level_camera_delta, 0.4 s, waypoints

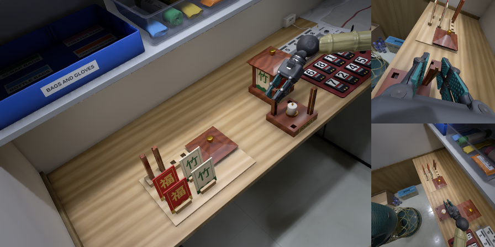R 220 853 939, -65 58 -49, -61 -1 79, 28. Camera 1901, -12 71 70, 99 17 0

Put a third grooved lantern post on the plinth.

R500499500500500500504
